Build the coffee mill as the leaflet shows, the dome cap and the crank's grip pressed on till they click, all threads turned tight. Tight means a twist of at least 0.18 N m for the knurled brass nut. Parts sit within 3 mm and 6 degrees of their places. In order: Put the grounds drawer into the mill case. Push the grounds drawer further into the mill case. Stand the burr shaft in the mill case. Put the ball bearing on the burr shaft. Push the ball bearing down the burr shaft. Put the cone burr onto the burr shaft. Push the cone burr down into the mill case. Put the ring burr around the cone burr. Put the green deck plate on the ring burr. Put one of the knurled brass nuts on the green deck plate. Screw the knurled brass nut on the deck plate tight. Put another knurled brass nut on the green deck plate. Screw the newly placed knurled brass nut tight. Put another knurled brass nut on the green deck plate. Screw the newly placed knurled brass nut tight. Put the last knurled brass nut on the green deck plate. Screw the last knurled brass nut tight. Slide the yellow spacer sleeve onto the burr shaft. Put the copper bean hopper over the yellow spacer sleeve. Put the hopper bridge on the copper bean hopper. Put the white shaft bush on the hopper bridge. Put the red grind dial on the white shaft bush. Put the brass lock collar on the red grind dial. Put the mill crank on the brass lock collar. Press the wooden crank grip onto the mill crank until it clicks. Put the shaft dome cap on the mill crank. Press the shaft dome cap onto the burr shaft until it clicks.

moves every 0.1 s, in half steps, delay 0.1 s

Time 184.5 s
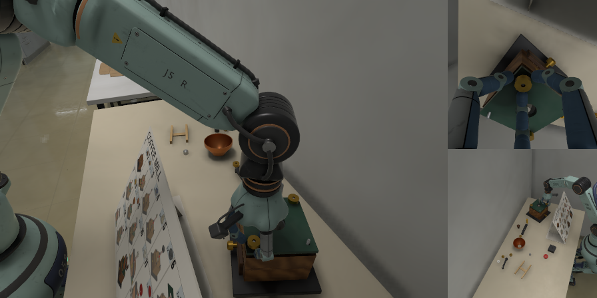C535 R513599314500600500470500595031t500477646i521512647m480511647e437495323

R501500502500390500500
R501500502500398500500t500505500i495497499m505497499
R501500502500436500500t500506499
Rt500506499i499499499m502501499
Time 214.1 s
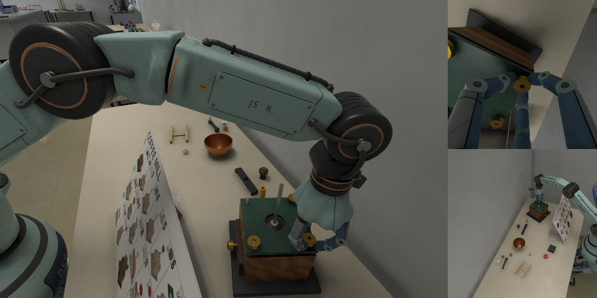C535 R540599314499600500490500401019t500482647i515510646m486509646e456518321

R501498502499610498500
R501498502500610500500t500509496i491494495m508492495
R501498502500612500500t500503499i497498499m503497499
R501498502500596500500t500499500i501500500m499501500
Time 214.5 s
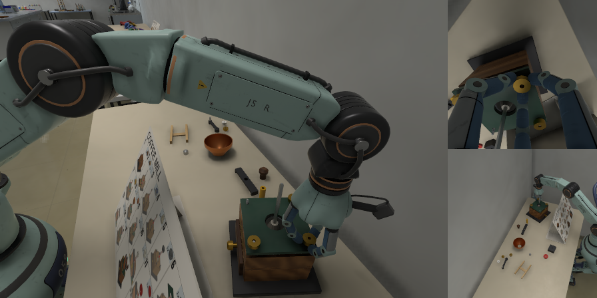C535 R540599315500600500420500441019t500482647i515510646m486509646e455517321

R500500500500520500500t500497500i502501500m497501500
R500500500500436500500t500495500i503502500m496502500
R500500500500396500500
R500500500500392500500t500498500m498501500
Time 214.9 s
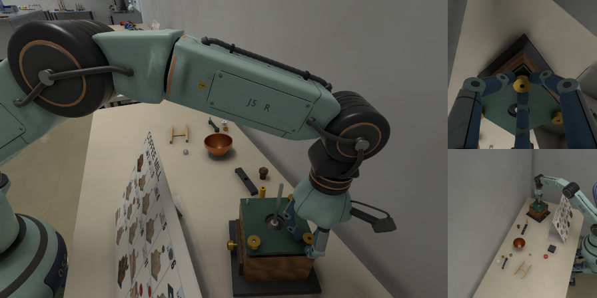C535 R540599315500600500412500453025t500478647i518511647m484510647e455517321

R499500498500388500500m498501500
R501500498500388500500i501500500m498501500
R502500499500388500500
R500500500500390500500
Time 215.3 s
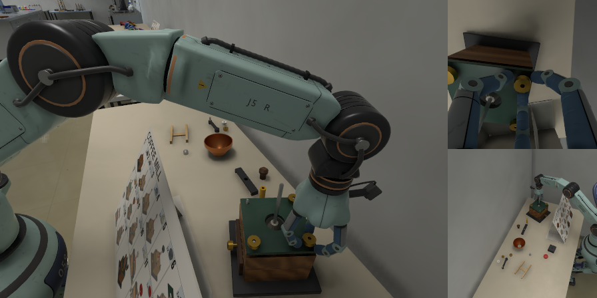C535 R540599315500600500474500403030t500476647i519512647m481512647e455517321

R500500500500388500500m499500500
R502500499500388500500
R502500499500390500500
R500500500500388500500
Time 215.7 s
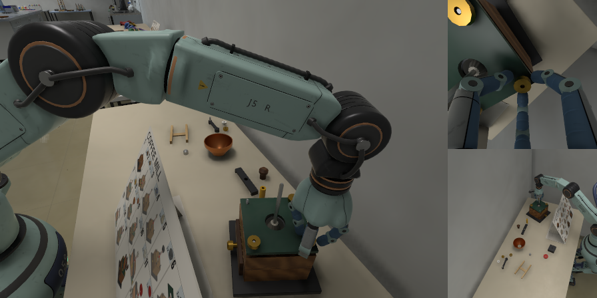C535 R540599315500600500554500416031t500476647i520512647m480512647e455517321

R500500500500386500500
R500500500500390500500
R500500500498390501500
R501500502498388501500
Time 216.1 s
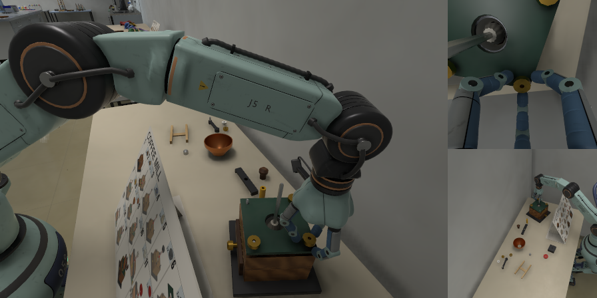C535 R540599315500600500599500484031t500476647i520512647m480512647e456518321

R501500502500388500500
R501502502500390500500
R500500500500390500500
R500500500500390500500
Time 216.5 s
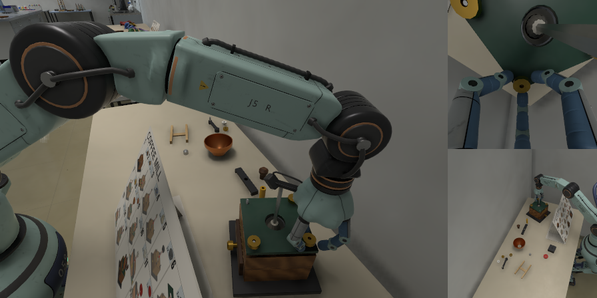C535 R540599315500600500578500563031t500476647i520512647m480512647e456518321

R500500500500390500500
R499500502500388500500
R499500502498390501500
R498500501498388501500
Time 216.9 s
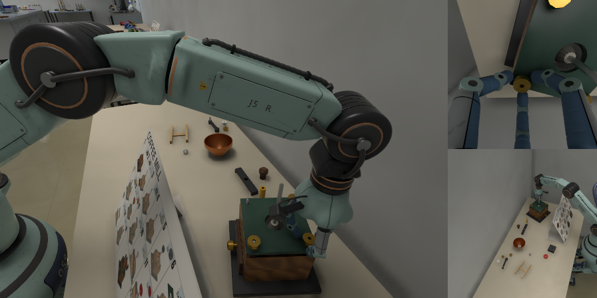C535 R540599315500600500506500600031t500476647i520512647m480512647e456518321

R500500500500390500500
R499500498500388500500t500506500i495497500m505497500
R499500498500390500500
R498500501500398500500t500506500i495497500m505497500
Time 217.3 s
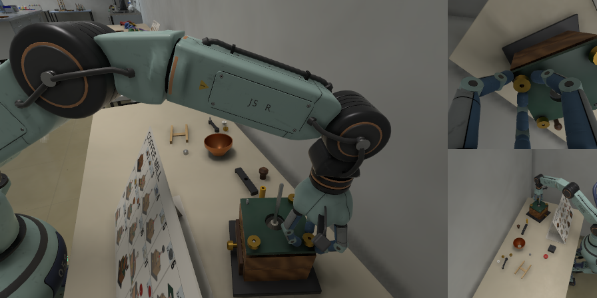C535 R540599315500600500430500571029t500478647i519511647m480512647e455517321

R500500500500434500500t500501499i495497499m505497499
Ri500498499m505497499
R501500502500496500500t500505498i496496498m503498498
Rt500509497i491493495m508495496
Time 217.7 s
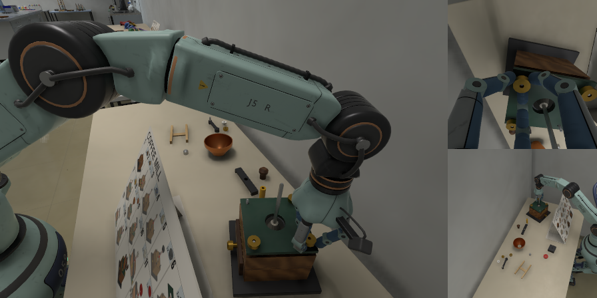C535 R540599315499600500404500530021t500480647i515510647m485509647e455517321

Rt500511496i488492494m509494495
R500500500
R500500500500508500500
R500500500500546500500
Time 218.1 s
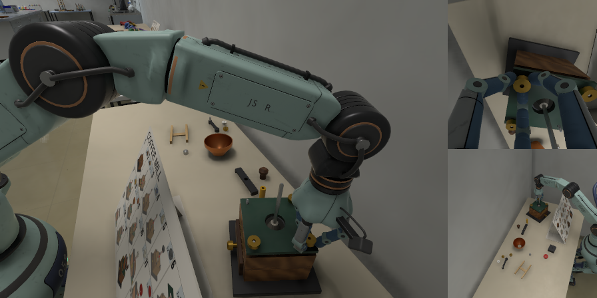C535 R540599315500600500404500529019t500481647i515510647m486509647e455517321

R501500502500588500500
R501500502500606500500m509493495
R500500500500612500500
R500500500500612500500t500511495i487492493m510492494
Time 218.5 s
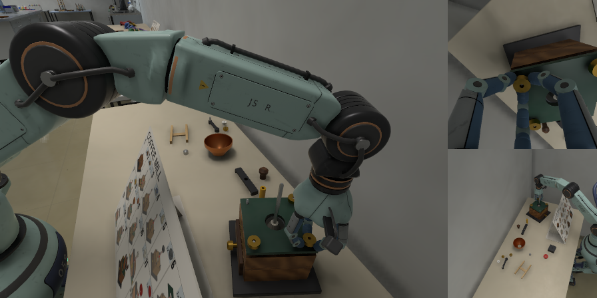C535 R540599315500600500433500574019t500481647i515509647m486509646e455517321

R502500499500610500500t500512495i486491492m511491493
R502498499500610500500t500513495i485491492m512491493
R500498500500610500500
R500500500500612500500
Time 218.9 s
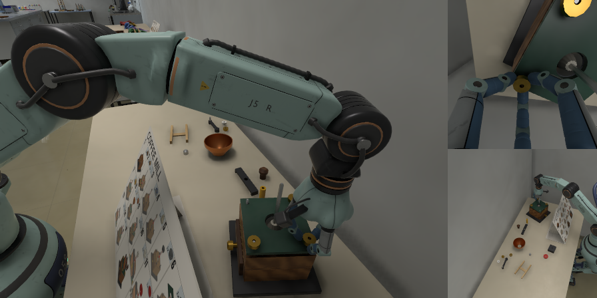C535 R540599315499600500510500599019t500482647i515509647m487509646e456518321

R500500500500610500500t500513494
R500500500500614500500
R500500500502614499500
R500498500501610498500
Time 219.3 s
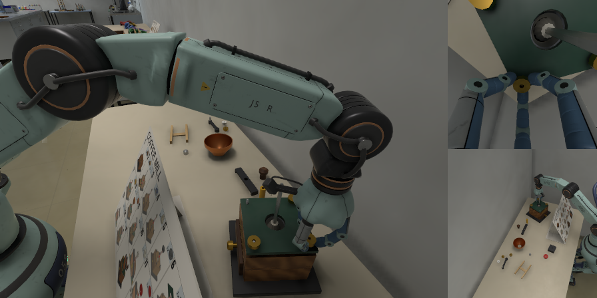C535 R540599315499600500581501558018t500482647i514509647m486509646e456518321

R500498500500612500500
R498500501500612500500
R498500501500612500500
R498498501500612500500m512490493
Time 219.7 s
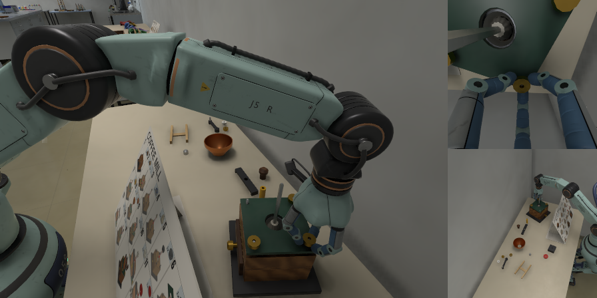C535 R540599315499600500598501480018t500482647i514510647m486509647e456518321

R498498501500610500500
R498498501500614500500
R498498501500612500500
R498498501500612500500
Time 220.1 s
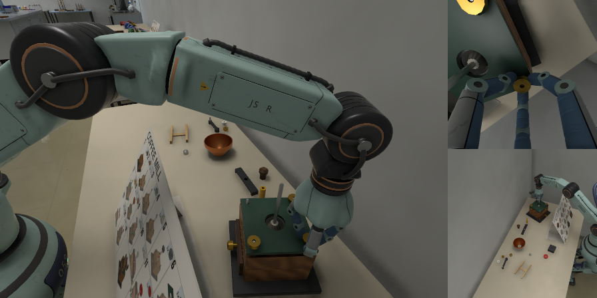C535 R540599314499600500551500414019t500482647i514510647m486509647e456518321

R498498501499612498500
R499498502499610498500
R499498502500610500500
R501498502500610500500
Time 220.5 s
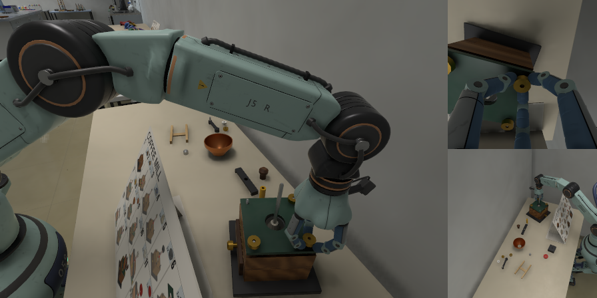C535 R540599315500600500470500405019t500482647i514510647m486509647e455517321

R501498502500610500500t500509496i489492494m509492494
R499498502500610500500t500503499i496497498m503497498
R501498502500598500500t500499500i501501500m499501500
R500500500500518500500t500497500i502502500m497502500
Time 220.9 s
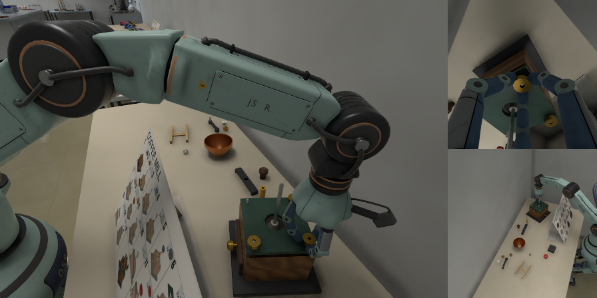C535 R540599315500600500409500459019t500481647i515509647m486509647e455517321

R500500500500436500500t500495500i503503500m495502500
R500500500500396500500t500495499i505502499m494502500
R499500498500388500500t500498499m496501500
R499500498500388500500i502500500
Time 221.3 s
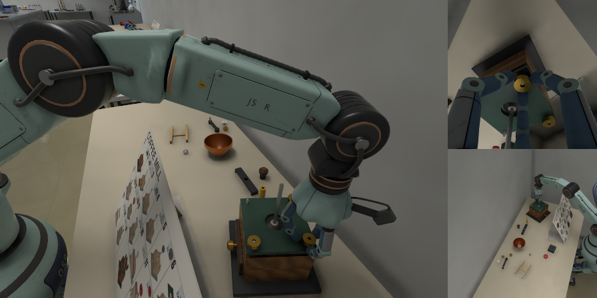C535 R540599315500600500422500437029t500477647i519512647m482512647e455517321

R501500498500388500500
R502500499500390500500
R500500500500388500500
R500500500500390500500
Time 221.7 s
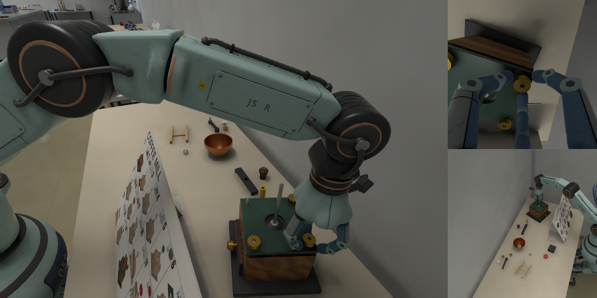C535 R540599315500600500485500401032t500476646i521512647m480512647e455517321

R502500499500388500500
R502500499500388500500
R500500500500390500500
R500500500498390501500
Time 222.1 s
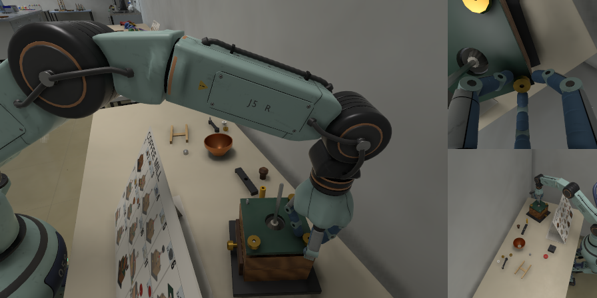C535 R540599315500600500571500429032t500476646i521512647m480512647e455517321

R501500502498390501500
R501500502500390500500
R500500500501388502500
R500500500500388500500
